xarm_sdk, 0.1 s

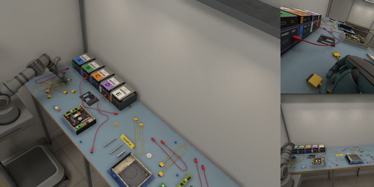R 529 123 9, 46 -15 -88, -23 -97 4, 9, tips 15 24 90, 15 54 92, 6 36 63. Base. Camera -26 -1078 1203, 54 45 -72, 71 -70 10
arm.set_servo_cartesian([528.9, 123.2, 9.5, 177.2, -28.6, -11.7])
arm.set_gripper_position(95)
arm.move_thumb(15.0, 23.8, 90.4)
arm.move_index(14.7, 54.4, 91.6)
arm.move_middle(5.6, 36.4, 62.7)
base.move(0.0, 0.0, 0.0)

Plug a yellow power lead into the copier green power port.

arm.set_servo_cartesian([531.3, 122.2, -1.6, 177.3, -28.8, -11.6])
arm.set_gripper_position(98)
arm.move_thumb(15.1, 23.2, 90.8)
arm.move_index(14.8, 55.1, 92.2)
arm.move_middle(5.5, 36.5, 62.2)
base.move(0.0, -0.2, 0.0)
